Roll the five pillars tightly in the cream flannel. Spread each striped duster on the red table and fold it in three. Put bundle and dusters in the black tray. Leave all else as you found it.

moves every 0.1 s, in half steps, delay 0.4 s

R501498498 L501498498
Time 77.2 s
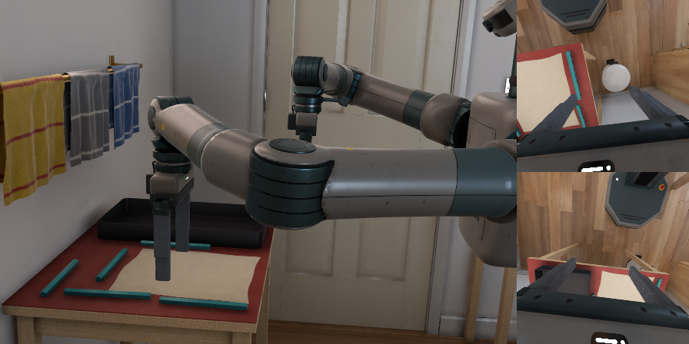C513 R531585591500600500488500401128e569530666 L465601498500600500488500401128e512543427

hold
R504500495498502499500
R506502489496504499500
R509502482492506497500
R512504474488508496500
R516504467484512495500e505504504
R519506459481516493500e505506504
R521504450477520490500e505504504
R524504443473522486500e505510504
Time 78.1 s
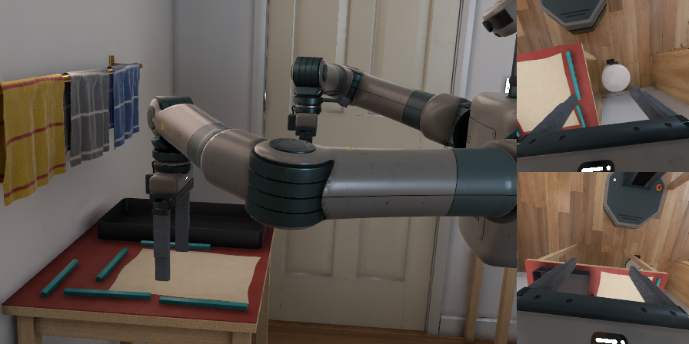C513 R532586590501600498487498401128e569531666 L465601498500600500488500401128e512543427

R525500436469526484500e508512509
R528496428466530481500e508516509
R530490422463534479500e508516506 L503498500
R528486418461538475500e509514507
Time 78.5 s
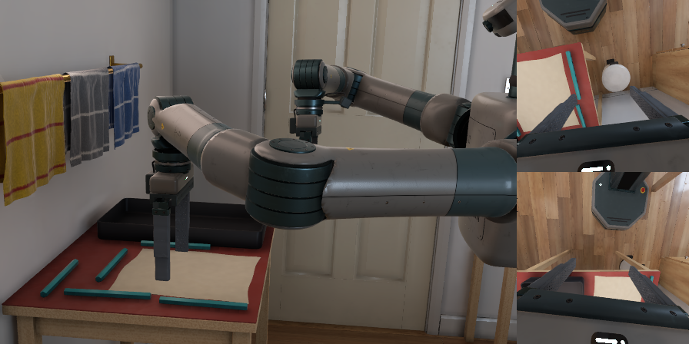C513 R535587584504599488478489403128e570531667 L465601498500600500488500401128e512543427

R526478414459542471500e511514509
R523468412456546466500e514518511
R519460411454550462500e516522512
R512450413453552456500e516520512
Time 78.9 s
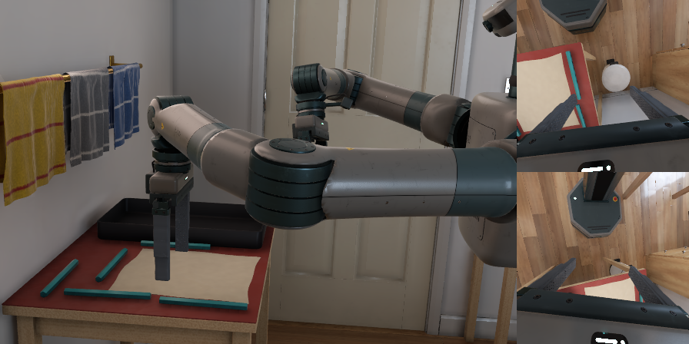C513 R539587573510594469461475411128e571533668 L465601498500600500489500401128e512543427

R502440416451556452500e517524513
R491432420450560446500e517520511
R478426427450562441500e521522516
R465422437448566437500e520522510
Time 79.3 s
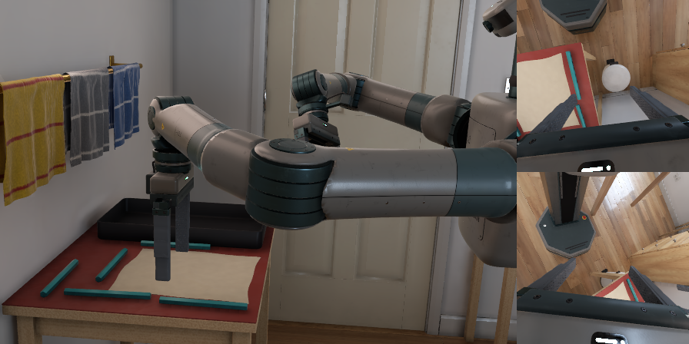C513 R542583558515581444435465432128e574535670 L465601498500600500489500401128e512543427

R450418451447568431500e521524512
R434420464447568428500e522528514
R418424482446570423500e521524512
R403432501444570419500e523522513
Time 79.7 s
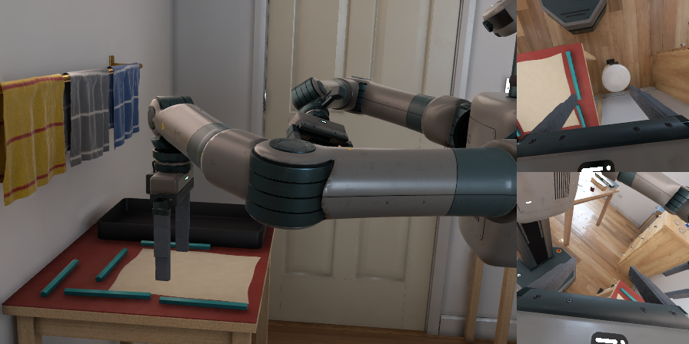C513 R541571544511555417406478473128e578539672 L465601498500600500488500401128e512543427

R391446520444572416500e523526513
R383460541442574415500e526526512
R377478561442574415500
R375500583440576414500
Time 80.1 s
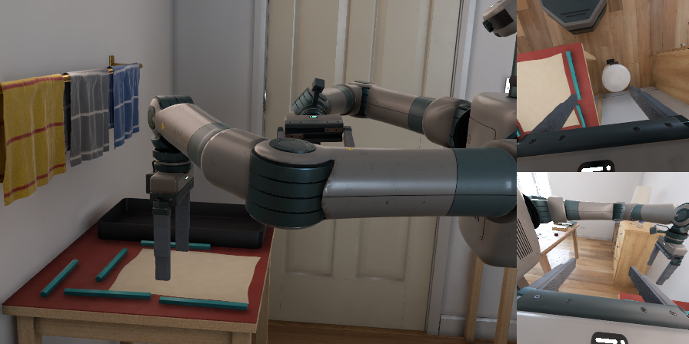C513 R529558538492526404402517513128e581542674 L465601498500600500489500401128e512543427

R376520601439578415500
R383544619439580415500
R392562629441580416500
R396558614438574419500e494508498
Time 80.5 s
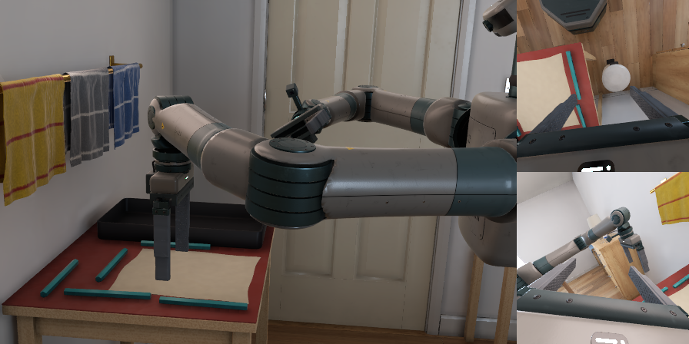C513 R512552544464508407429562533128e585544676 L465601498500600500488500401128e512543427

R396544586436566423500e461496485
R398536557435560424500e435490473
R405536541435558424500
R424542530438556427500
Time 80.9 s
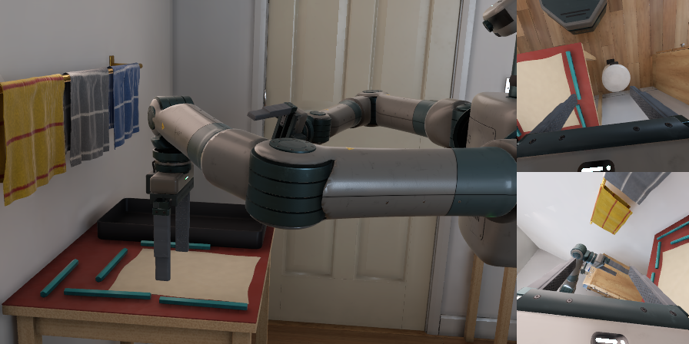C513 R492557562429505429483596524128e590548678 L465601498500600500488500401128e512543427

R442550523441556429500
R459556517445556430500
R478560508450556431500
R494564505454556432500
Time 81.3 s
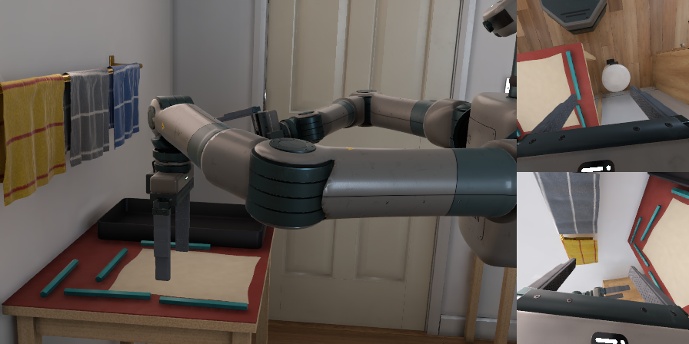C513 R473566576413522456534592479128e580546674 L465601498500600500489500401128e512543427

R507568508461556432500
R518570509466556433500
R529566508469556436500
R540562503473556436500
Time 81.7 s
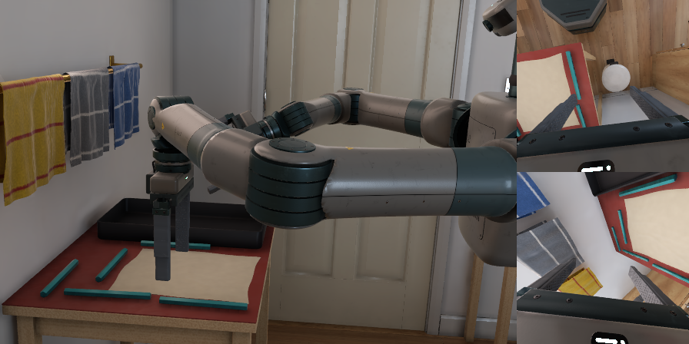C513 R466575579414543471551565443128e571545669 L465601498500600500489500401128e512543427

R550552498478552440500
R559544492483548444500
R564534489486544446500
R565526487489542449500
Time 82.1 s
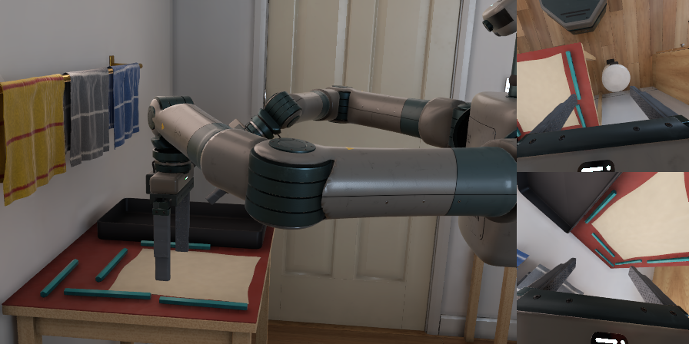C513 R469588580431571486544526414128e560543661 L465601498500600500489500401128e512543427

R567518486494538452500
R565510485496534456500
R562504485499530459500
R559500485498526463500
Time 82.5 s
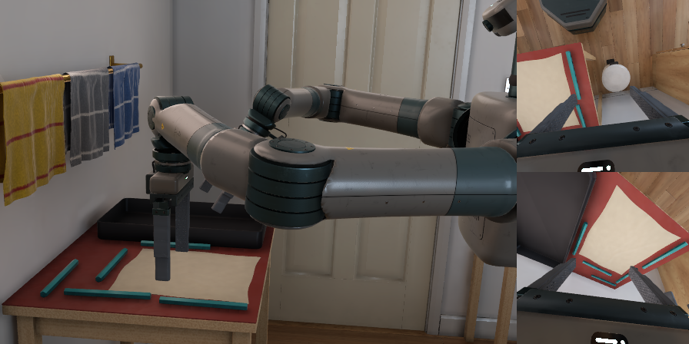C513 R476595580452587493526506404128e555542656 L465601498500600500489500401128e512543427

R554496486500522467500
R550494488502518471500
R543492490501516476500
R536492493500512480500
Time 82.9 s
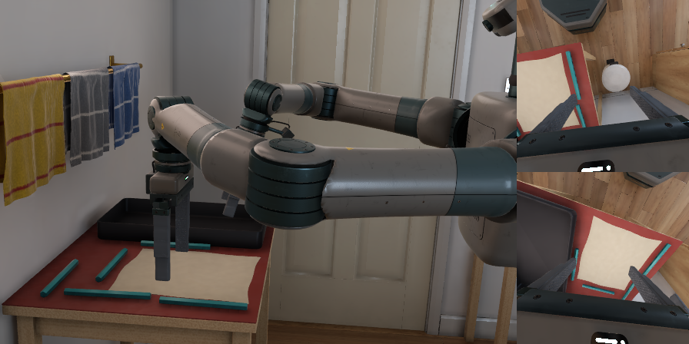C513 R488597577477597497504498400128e549540650 L465601498500600500489500401128e512543427

R529492492502510484500
R522494494501506488500
R515496497502504491500
hold
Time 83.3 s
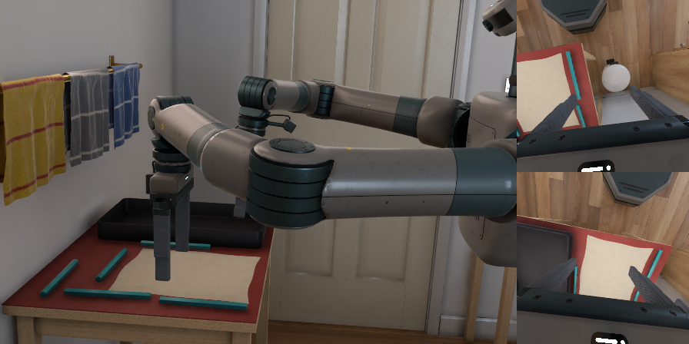C513 R495597575492600499493499400128e546538647 L465601498500600500488500401128e512543427

hold
hold
hold
hold
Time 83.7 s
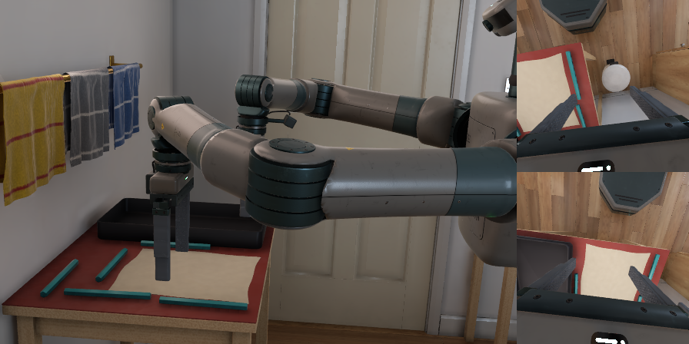C513 R499596574499600500489500401128e545538646 L465601498500600500489500401128e512543427

R504496498
hold
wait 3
L504498498
L505498496 B501499500
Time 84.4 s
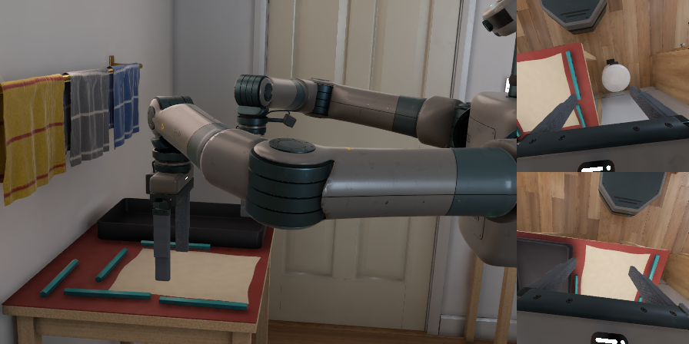C513 R499596574500600500488500401128e545538645 L465601498500600500489500401128e512543427

L508498493 B503498500
L509498495 B504498500
L512500494 B505497500
L516498489 B506496500
L518498486 B507496500
L519498485 B508495500
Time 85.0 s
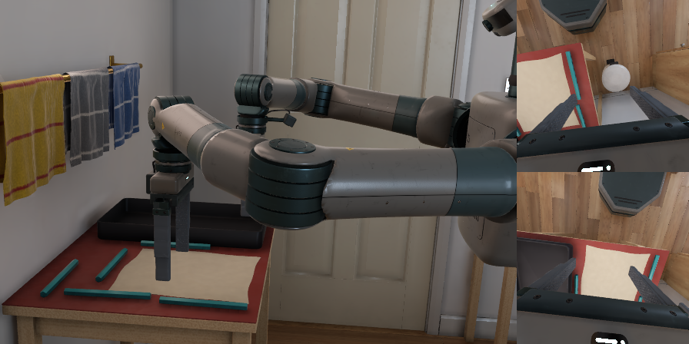C513 R499596575500600500489500401128e545538646 L465601497500600500489500401128e512543427

L523498483 B509495500
L523498483 B509494500
L526498482 B510494500
L529498479 B511493500
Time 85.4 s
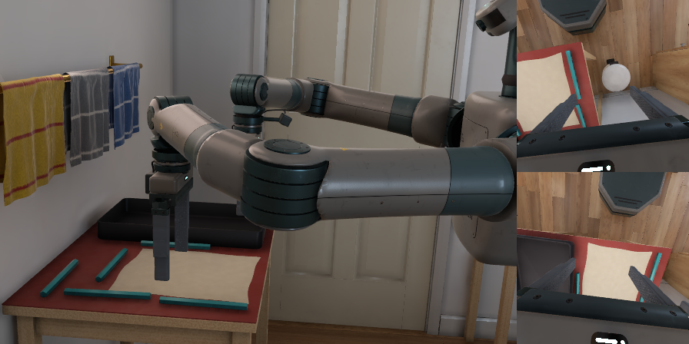C513 R497596577500600500489500401128e542538647 L465601498500600500488500401128e510543426

L530498478 B512493500
L531500476 B512492500
L532498474 B513492500
L535498474 B513492500
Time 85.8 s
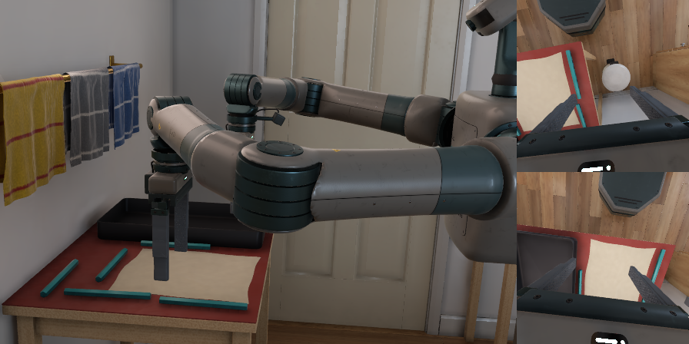C513 R492596580500600500489500401128e537538651 L464601498500600500488500401128e507543425

L535498474 B514492500
L536498473 B514491500
L536498473 B514491500
L536498473 B514491500
